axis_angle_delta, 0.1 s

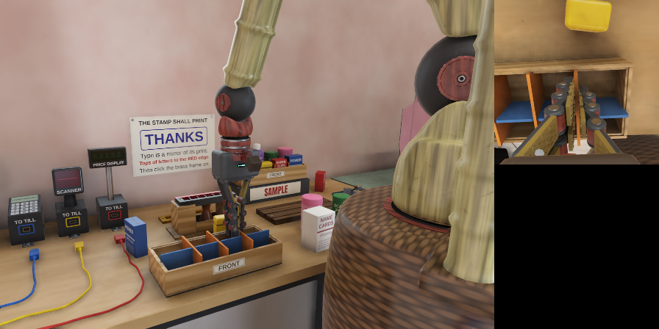R 429 37 866, 0 0 -100, -32 -95 0, 3. Camera -69 573 1179, 64 -74 -22, -75 -66 1

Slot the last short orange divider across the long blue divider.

position: 0.0 0.0 -0.6; rotation: -0.99 -0.11 -0.05 0.2; gripper: 0.0
